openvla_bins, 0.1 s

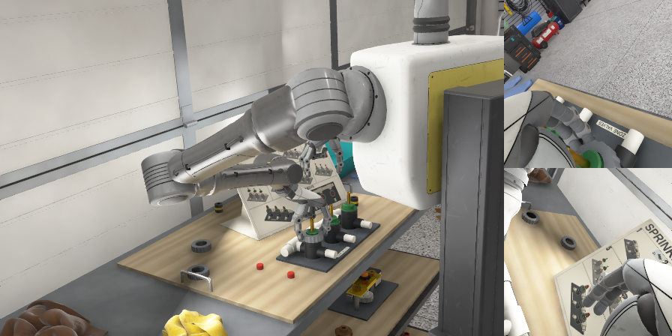R 215 7 1715, 7 95 30, -100 6 5, 76, tips 11 5 134, 26 97 136, 7 97 136, -11 43 71. L 165 178 1563, 6 95 31, -89 19 -41, 52, tips 13 -17 134, 25 -85 135, 6 -85 135, -11 -45 63. Base. Camera 741, -7 -95 -30

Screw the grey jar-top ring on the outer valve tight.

128 128 128 128 128 128 187 128 128 128 128 128 128 128 128 128 128 128 128 128 128 128 131 165 139 92 128 128 128 128 128 128 128 128 128 128 128 128 128 128 128
